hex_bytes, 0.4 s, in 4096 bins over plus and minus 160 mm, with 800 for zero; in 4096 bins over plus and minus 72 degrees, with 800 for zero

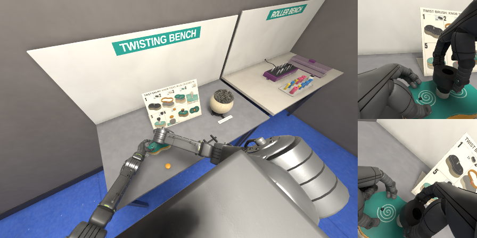R -135 688 375, 0 100 -2, -38 2 93, 45, tips 11 7 105, 21 65 105, 5 65 105, -8 34 50, -18 33 45. L -180 723 345, 55 70 44, 54 10 -84, 42, tips 14 -12 105, 20 -67 105, 5 -67 105, -8 -34 56, -17 -33 50. Base. Head -31 52. Camera 790, 0 79 62, 100 0 0

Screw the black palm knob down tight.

8037F77F37FD8028F29F780C8127F780980D8028008008008018057EE7FB80D7F27FC8007FB8008008006D2800800800800800800800800800800800800800800800800800800800800
